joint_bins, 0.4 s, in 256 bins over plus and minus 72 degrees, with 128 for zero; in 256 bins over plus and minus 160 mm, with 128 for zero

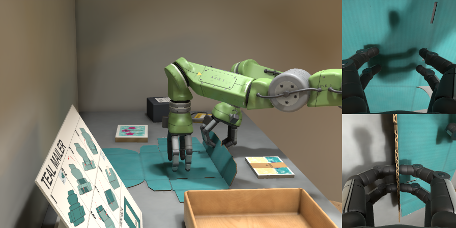R joints -9 -30 71 64 35 -101 20, 523 -113 30, 35 13 -93, 87 32 37, 0, tips 19 -8 130, 18 6 130, -18 6 130, -18 -8 131. L joints -17 23 45 31 42 -121 -12, 600 42 32, 0 0 -100, -34 94 0, 70, tips 18 43 145, 18 -43 146, -18 -43 145, -18 43 146. Torso joints 679. Base. Camera 353 1311 517, 20 -94 -26, -98 -21 2

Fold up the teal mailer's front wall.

128 127 128 129 128 128 128 0 128 130 127 128 126 125 128 126 125 128 130 126 128 128 128 128 128 128 128 142 128 128 128 128 128 128 128 128 128 128 128 128 128 128 128 128
